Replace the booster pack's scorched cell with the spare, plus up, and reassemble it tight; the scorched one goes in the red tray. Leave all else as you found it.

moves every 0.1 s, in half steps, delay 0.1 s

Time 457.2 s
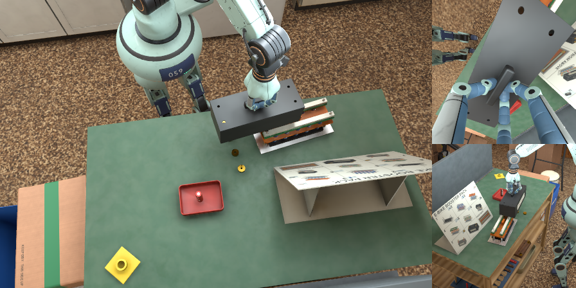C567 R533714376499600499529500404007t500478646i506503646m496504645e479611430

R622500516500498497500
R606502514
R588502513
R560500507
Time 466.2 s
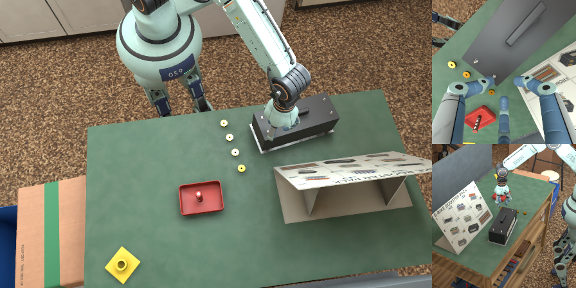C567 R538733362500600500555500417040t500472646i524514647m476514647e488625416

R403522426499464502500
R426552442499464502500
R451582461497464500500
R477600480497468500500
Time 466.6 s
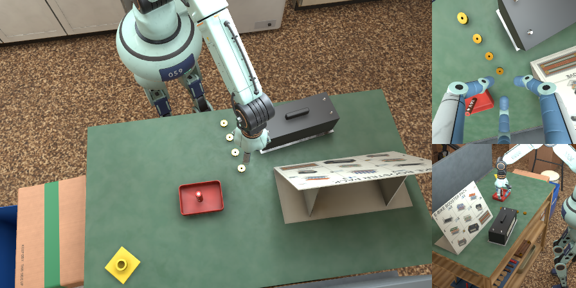C567 R516741346500600501578500437040t500472646i524514647m476514647e480630405

R494598495497472500500
R500574500499480502500
R502546501500488500500
R502520501
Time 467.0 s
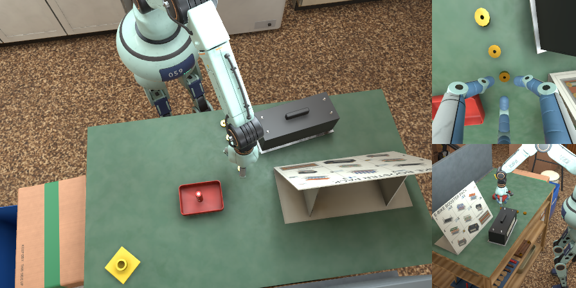C567 R514759344500600501587501451040t500472646i524514647m476514647e483638400

R499506502
hold
hold
hold
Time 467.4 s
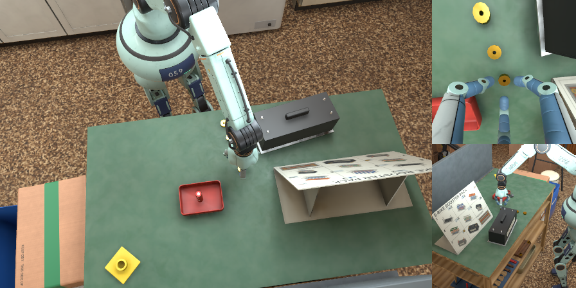C567 R514761344500600500588500453040t500472646i524514647m476514647e483639399

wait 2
R500508500
R501518498
R501526498
R501528498i499499500m500499500
R500524500t500503499i495497498m505497498
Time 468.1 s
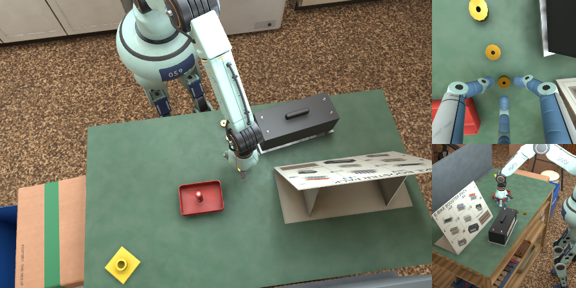C567 R514766344500600500588500453040t500472646i524514647m476514647e484642397

R500518500t500503500i498498500m502499500
R500510500t500504499i495497498m505497498
R500504500t500501501i500500501m499500501
Rt500503499i495498498m504497498
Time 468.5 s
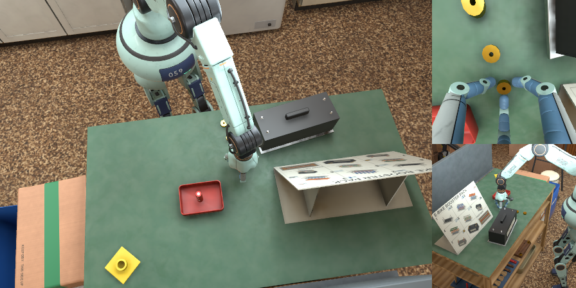C567 R514769344500600500588500453031t500476646i520511646m480512646e485644396

Rt500503501i498499501m502499501
Rt500504501i497498501
Rt500503501i498499501m502499501
Rt500505500i496498500m503498500
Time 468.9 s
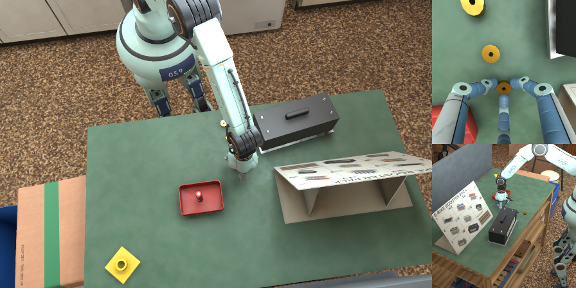C567 R514769344500600500588500453027t500478647i518511646m482511646e485644396

Rt500506500i495497500m504498501
Rt500501500i500499500
Rt500503498i497498498m502499499
Rt500507496i492495495m507496495
